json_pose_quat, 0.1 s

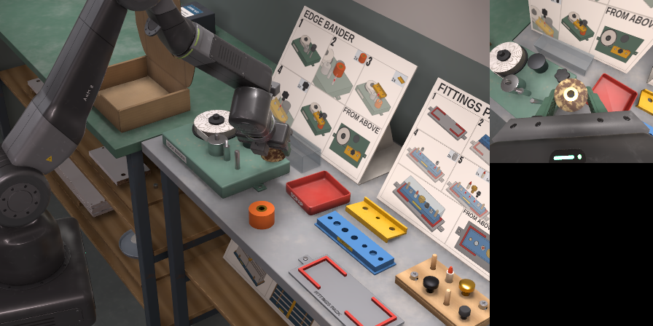R 620 192 110, 38 51 -77, 79 -61 0, 54. Base. Camera 149 -1275 1095, 22 80 -55, 96 -28 -2
{"arm": {"position": [0.620, 0.192, 0.110], "rotation": [0.151, -0.844, -0.416, -0.302], "gripper": 0.054}, "base": [0.000, 0.000, 0.000]}

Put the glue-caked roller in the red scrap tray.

{"arm": {"position": [0.662, 0.159, 0.105], "rotation": [0.140, -0.860, -0.378, -0.312], "gripper": 0.044}}
